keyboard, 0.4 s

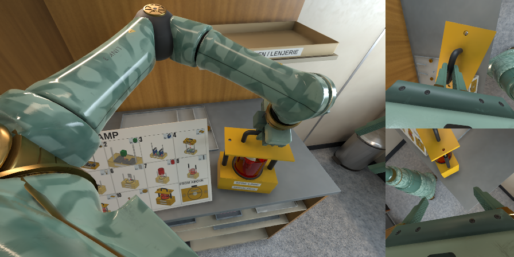R 427 331 254, -47 87 18, 36 0 93, 110. L 193 359 327, 4 90 42, -10 43 -90, 13. Base. Head 39 46. Camera 620, 0 72 69, 100 0 0

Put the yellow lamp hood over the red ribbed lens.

L> f9 s1 i1 q1 l1 x13
